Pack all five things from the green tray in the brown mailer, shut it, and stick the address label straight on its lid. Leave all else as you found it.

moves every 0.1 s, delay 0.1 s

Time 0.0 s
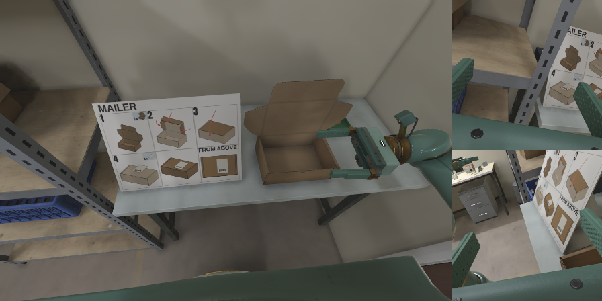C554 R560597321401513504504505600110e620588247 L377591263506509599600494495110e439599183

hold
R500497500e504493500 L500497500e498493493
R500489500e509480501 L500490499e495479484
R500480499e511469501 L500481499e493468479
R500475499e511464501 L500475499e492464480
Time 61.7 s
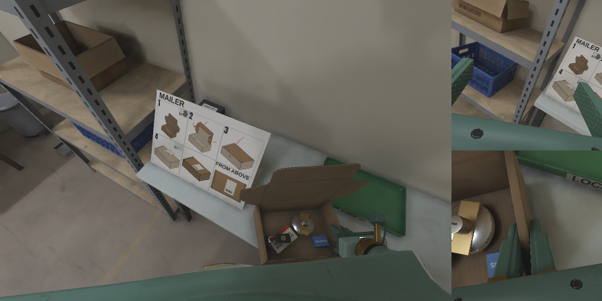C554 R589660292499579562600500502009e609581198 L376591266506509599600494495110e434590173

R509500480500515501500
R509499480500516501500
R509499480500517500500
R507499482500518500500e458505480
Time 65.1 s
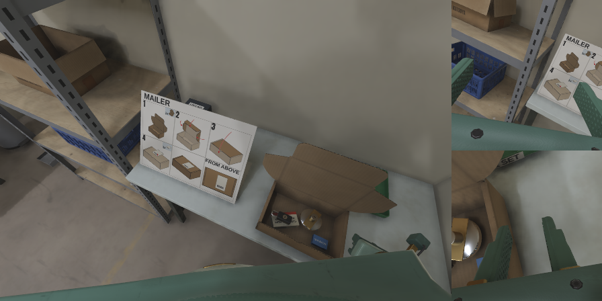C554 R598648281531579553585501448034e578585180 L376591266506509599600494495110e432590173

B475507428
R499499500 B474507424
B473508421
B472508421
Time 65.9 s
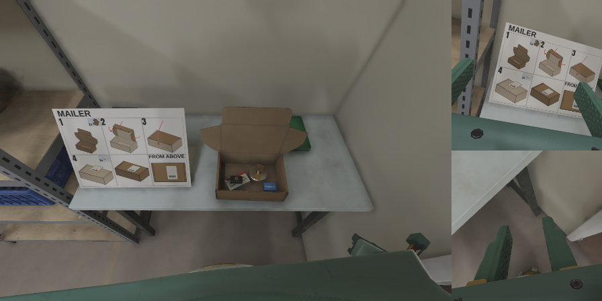C554 R598648282531579553585501448034e579585183 L376591267506509599600494495110e434590173

B483505450
B486503461
B491502474
B495501487
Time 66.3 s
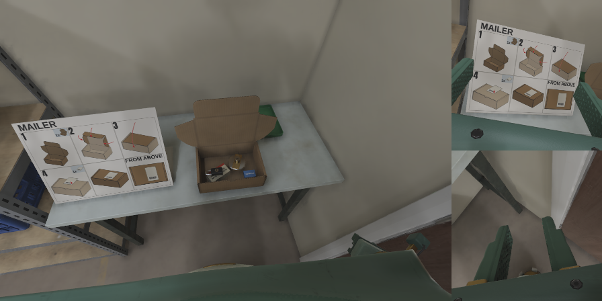C554 R598648282531579553585501448034e579585183 L376591267506509599600494495110e434590173

hold
hold
hold
R499500502 L500499501
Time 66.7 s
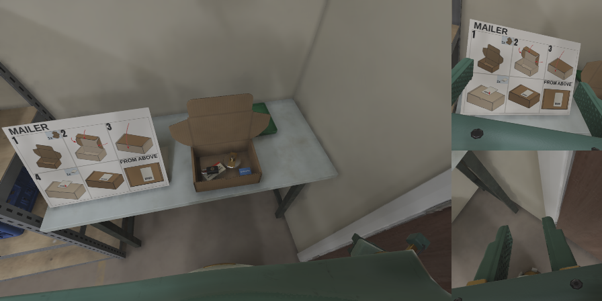C554 R598648281531579553585501448034e579585183 L376591266506509599600494495110e434590173

R497500513502500504500 L503495508504501497500
R494499526505500508500 L505491518508501494496
R489498540506501512500 L507486526511501490500
R484497549507502516500e513526534 L507483531513501488500
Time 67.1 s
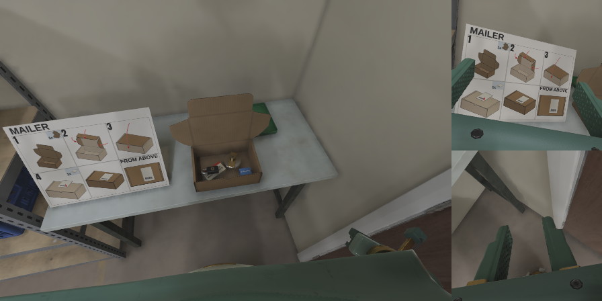C554 R596648289526579556585510448034e583591190 L378588272507501600599488493106e433594178

R482496551505502517500e511528539 L505482531513501487500
R480494552504502518500e509527544 L503482530513501487496
R478493551502502518500e507525547 L502483529513500486500
R477491550500502517500e504523551 L501484528512499485497
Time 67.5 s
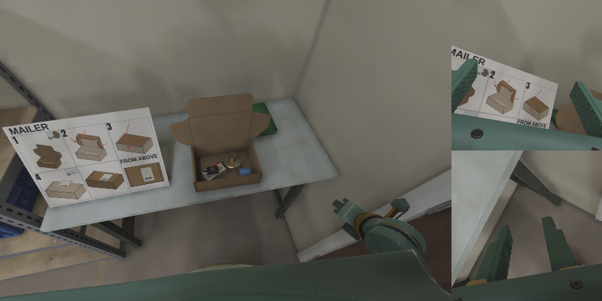C554 R588646311508579561577534447034e586603208 L380581284507481598595471487102e433602189

R477489549497502516500e501521554 L499486527511499485500
R477486548496503516500e498518559 L497486527510499484500
R477484546494504516500e495514561 L495487528510498483500
R478483544491505515500e492509563 L494489527509498484495
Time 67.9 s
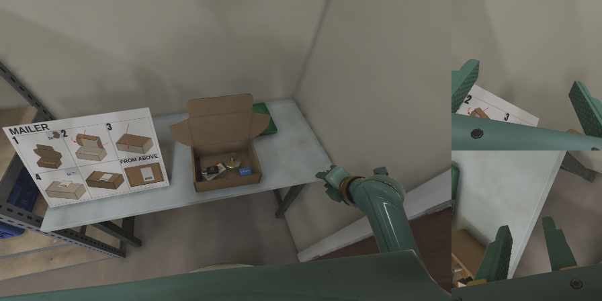C554 R579643329493581559567548442034e586609226 L379575295501466594587455483099e434607198

R479481543489506513500e490504566 L493491527508498483500
R479480540488506512500e489498565 L492493528506498482500
R480478537488506510500e487493563 L492494529505498482500
R480476535487506509500e485487562 L493496529505498482495
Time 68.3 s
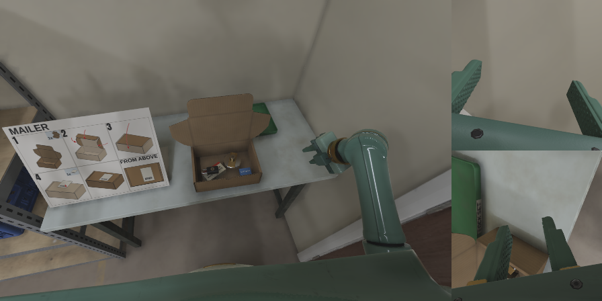C554 R569634350480587546549549428034e580610260 L376571308487456589572434478094e434612213

R479476533486506507500e483482560 L493498530504498482500
R479475532485507506500e481477558 L493499531503499482500
R477474530485507504500e479472556 L494501532502499481500
R474473529485507502500e477467553 L496503533501500481495
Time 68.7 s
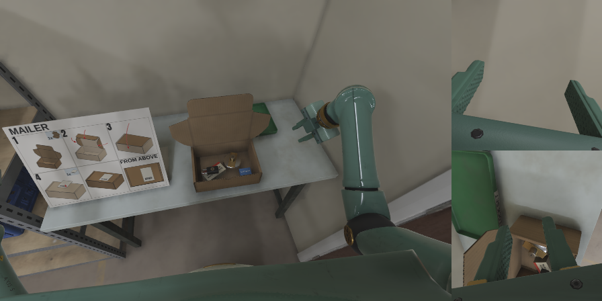C554 R561625362475592531538539416034e575604279 L373570320475455586555421474089e434613221

R472476526485508500500e475464547 L498504535499500481500
R471479524485508498500 L500505536498501481497
R469483520486509496500 L502506536498501481500
R470488515487509494500 L505509537496501481497
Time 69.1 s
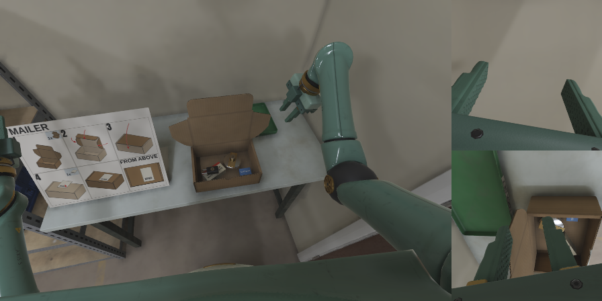C554 R548615375477597510527516405034e562584303 L372571337464465586527408473081e413609224

R475494509490508494500 L509511539494502482500
R482498504493506495500 L512511539493503483497
R491500501496504497500 L516510539492504483500
L520509539491505483497
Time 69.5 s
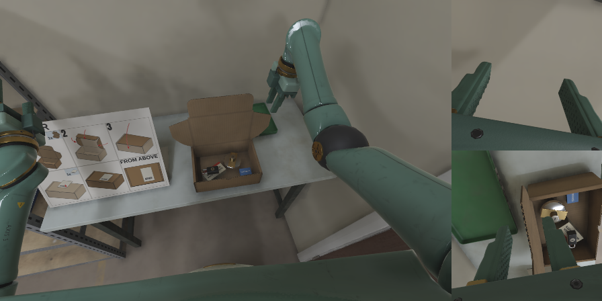C554 R538612378486599498517501402034e556574310 L376575354459481589501402480075e401602236

L523509538490506484500
L526509537489506485497
L530509536488506486500
L534508533487507487497
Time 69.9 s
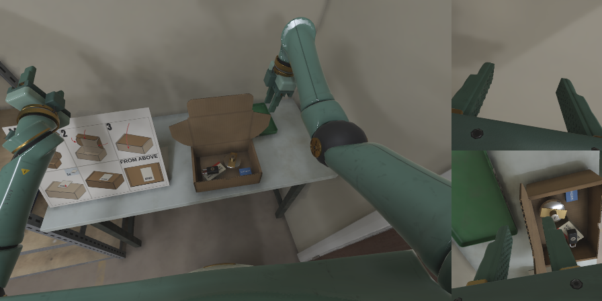C554 R538612379486599498517500401034e556574310 L386579370464503593477403494069e399597252

L537508531486508488500
L538508528485509489497
L540507524484509490500
L541507520484509491497
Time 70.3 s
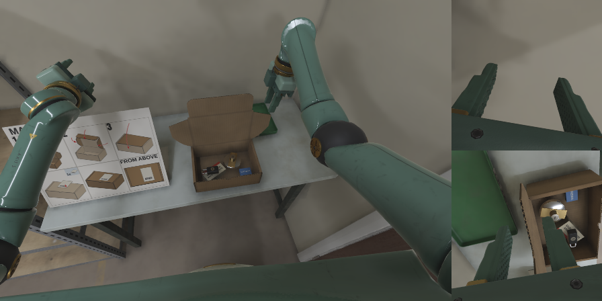C554 R538612379486599498517500401034e556574310 L401582383477527594462409516063e401591267

L542507516484509493500
L541507512483509495497
L540507507483509496500
L539507504483508497496
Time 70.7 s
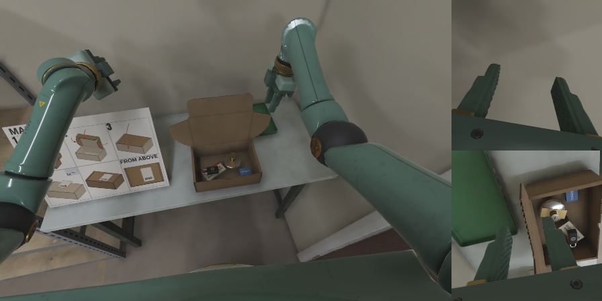C554 R538612379486599498517500401034e556574310 L419586390492550586457420542057e407586279

L537508500483508498500
L535509497483508498497
L533510493482508499500
L531511490482508500497
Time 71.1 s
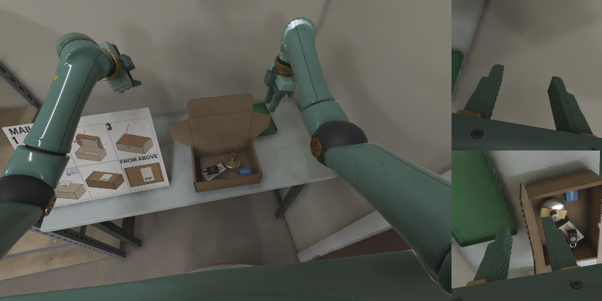C554 R538612379486599498517500401034e556574310 L432589390502568574461433563050e413582286

L529513488482508501500
L526514485482508501497
L524516482482507501500
L522517480482506501497
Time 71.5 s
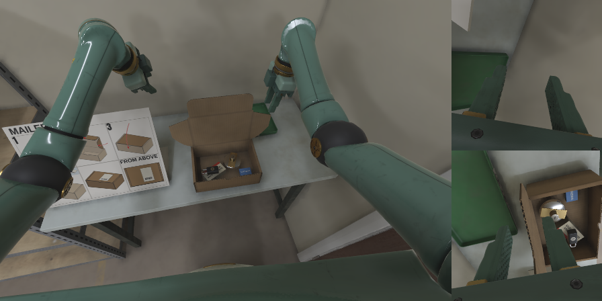C554 R538612379486599498517500401034e556574310 L446595384509586550471454584044e422576293

L521519478482506500500
L519520476482506500497
L516522474482505500500
L515523472482504500500
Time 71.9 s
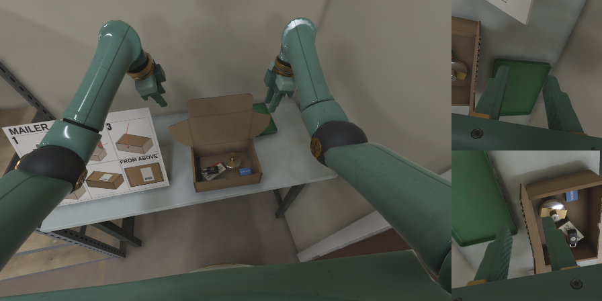C554 R538612379486599498517500401034e556574310 L454604375512596525479478595038e429575296

L512521475484503499500
L509516480487502499500
L505508488493501499500
L502502496498501499497
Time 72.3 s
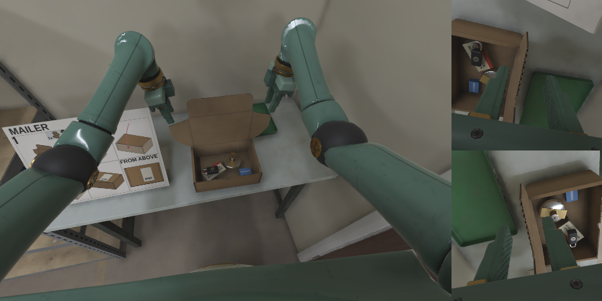C554 R538612379486599498517500401034e556574310 L459612366513599505483497598038e432576296

L500499499500500500497
hold
hold
hold
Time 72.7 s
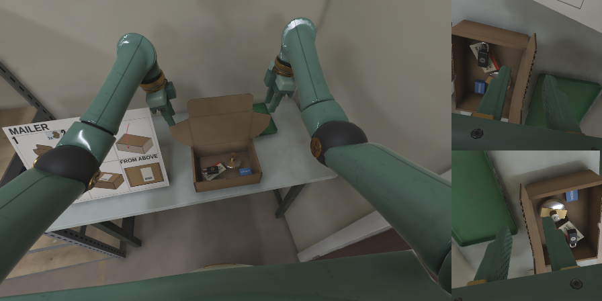C554 R538612379486599498517500401034e556574310 L459612365514599503483499599035e432576296

hold
hold
R500499499
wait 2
R498509499 L501509500
R496520499 L503519501
R495528499 L504527502499500500500
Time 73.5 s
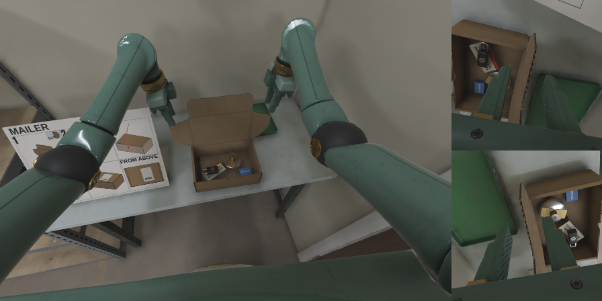C554 R538614378486599498517501401034e556574310 L459614365513599503483499599035e432576296

R495530500 L505529503
R496528500 L505527502
R497522500 L504521501
R498512499 L501511500
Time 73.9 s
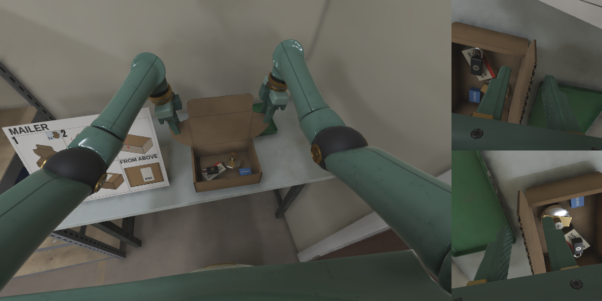C554 R536626378486599498517500401034e556576308 L461625367514599502483500599035e435577295

R499504499 L500504500
hold
R500499500500500500496 L500499500500500500496
hold
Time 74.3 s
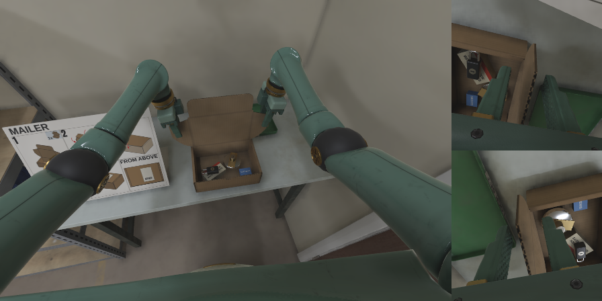C554 R535629378486599498517500401034e556577308 L462629367513599502483500599035e436577296

R500499500500500500496 L500499499500500500496
L500500499
R500500499501500500496 L500500499500500500496
hold
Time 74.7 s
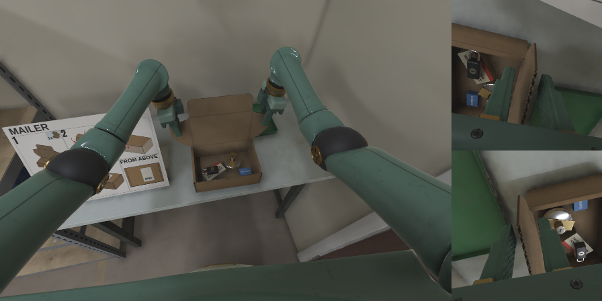C554 R535629378486599498517500401022e556577308 L462629367513599502483500599023e436577295

R500500499500500500496 L500499500500500500496
L500499500
R499499500500500500496 L500499499500500500496
L500500499
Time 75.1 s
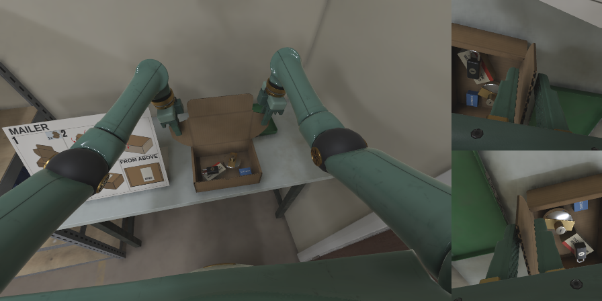C554 R535629378486599498517501401019e556577308 L462628367513599502483500599019e436577296

R500499499500500500496 L500500499500500500496
hold
R500499499500500500497 L500499500500500500497
L500499500
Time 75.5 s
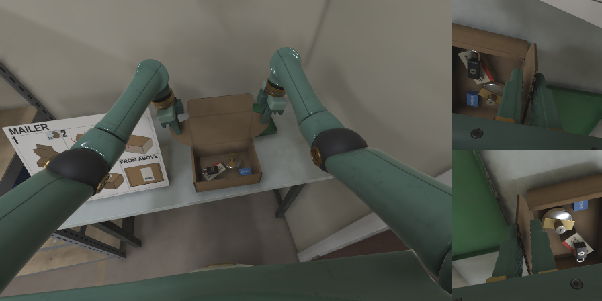C554 R535629378486599498517501401005e556577308 L462629367514599502483500599005e436577296

R500500500500500500497 L500499500501500500497
hold
L500500499
R500500498500504500500 L501500498499497500500
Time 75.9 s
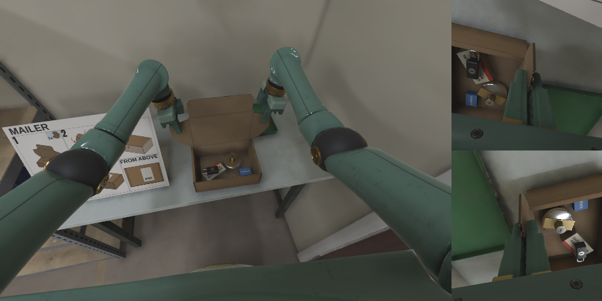C554 R535629378486599498517501401003e556577308 L462628367513599503483499599002e436578295

R500500497500508500500 L501500497499492500500
R500500495500512500506 L502500495500487500506
R500500493500516500500 L503500494500484500500
R499500493500518500500 L503500493499482500500
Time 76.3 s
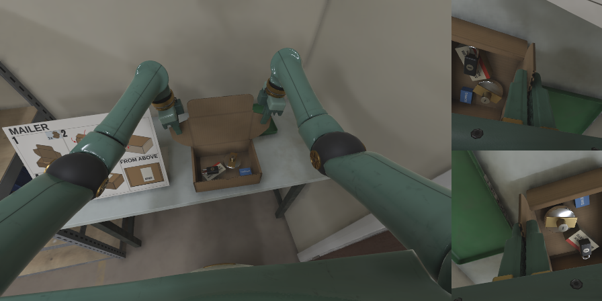C554 R535629377486599500503501400003e556581305 L462628366513599505470499595002e435581293

R499500493500519500500 L504500493499481500500
R498500493500520500500 L504500493499480500500
R498500492499520500500 L505500493500480500500
R497500493499520500500 L505500494500481500500
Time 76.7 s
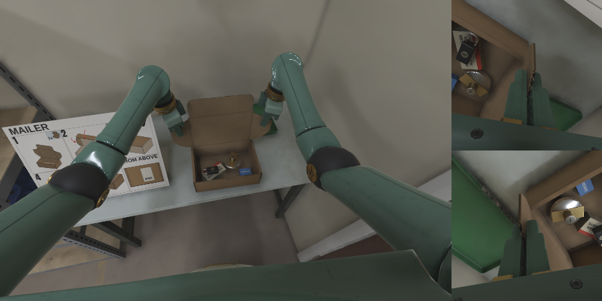C554 R535629374487599504476501403003e555586301 L463628363511599508445499583003e435585290

R497500493499520500500 L506500494499481499500
R496500493500520500500 L506500494499480499500
R496500494500520500500 L506500495500481500500
R495500494499519500500 L507500495500481500500
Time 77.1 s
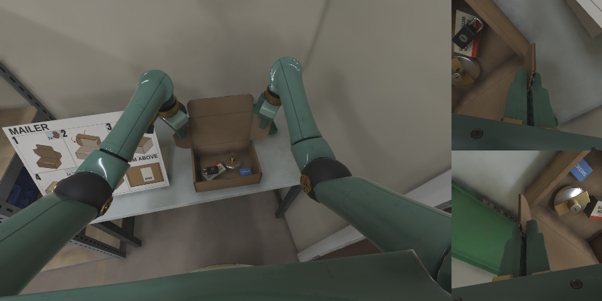C554 R534629371488599508449501414003e551590297 L465628361509599511423500564003e436588287

R495500494499519500500 L507500496499481500500
R495500495499520500500 L507500496499481500500
R494500495499520501500 L508500496500481500500
R494501495500520501500 L508500497500480500500
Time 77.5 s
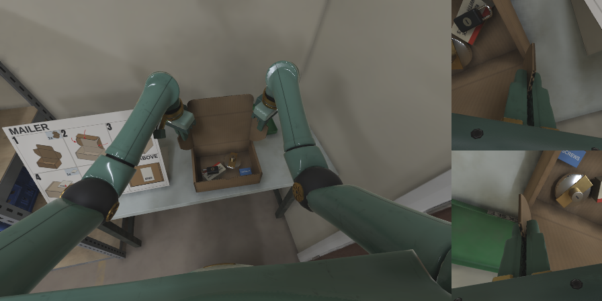C554 R532629369491599510427500432003e547592294 L467628359505599513408500540003e440590286

R494501495500519500500 L508500498500481500500
R494501495500519501500 L508500498500481500500
R493501495501519501500 L509500497501481500500
R494502494502519502500 L509501496503482500500
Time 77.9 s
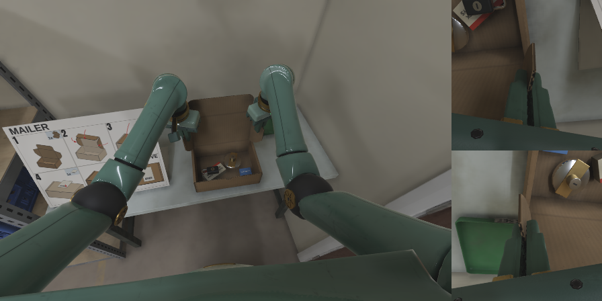C554 R530629368494599513412501452003e543593291 L470629359502599514401500516003e443591285

R494503493504518502500 L509502495505482500500
R495505491507517503500e501516480 L509504493508484500500
R496507489510515504500e511521474 L508505491511486501500
R498509487514510504500e518525467 L507508488514490501500
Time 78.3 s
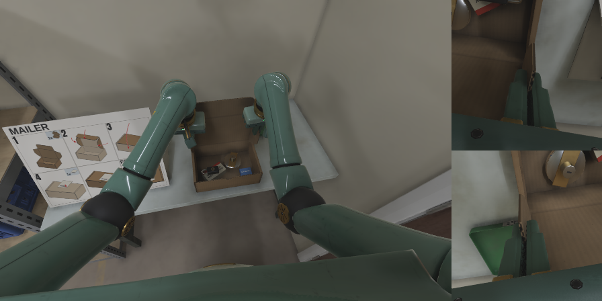C554 R528630364496597525402501480003e543600282 L473630356497597524401500487003e446597278

R500511486516506504500 L505510487517494502500
R501513485517503504500 L504512486518498503500
R501514486518501504500 L503513486518499503500
R502515487518500504500 L503514487518500503500
